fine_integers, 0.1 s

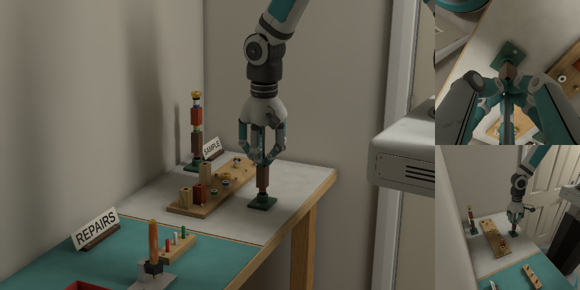R 512 -62 110, 0 -1 -100, 98 -20 0, 7, tips 0 -11 144, 10 -3 144, 5 8 143, -9 11 146, -14 -4 145. Camera -236 1257 683, 52 -79 -34, -84 -55 0
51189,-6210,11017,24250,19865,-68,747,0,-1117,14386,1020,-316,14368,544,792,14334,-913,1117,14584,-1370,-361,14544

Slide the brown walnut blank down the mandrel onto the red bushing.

51097,-6127,11023,24274,19880,-53,798,0,-1517,14486,1320,-416,14368,744,992,14334,-714,1017,14384,-1270,-361,14344
